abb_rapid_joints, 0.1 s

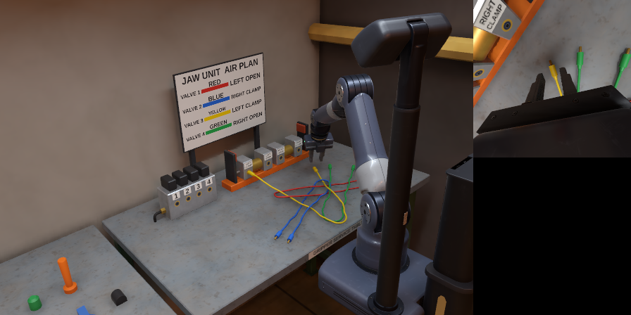R joints 29 46 72 -2 43 6, 579 -297 64, 27 -18 -94, -55 -83 0, 32. Torso joints 480. Base. Camera -505 933 868, 72 -54 -43, -63 -78 -7
MoveAbsJ [29.3,46.0,72.1,-2.2,42.7,5.7], vmax, fine, tool0;
g_MoveTo 31.7;
Set_torso [480.0];
Set_base [0.0,0.0,0.0];

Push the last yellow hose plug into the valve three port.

MoveAbsJ [29.4,46.9,72.6,-1.7,41.3,4.3], vmax, fine, tool0;
g_MoveTo 28.8;
Set_base [0.0,0.1,0.0];
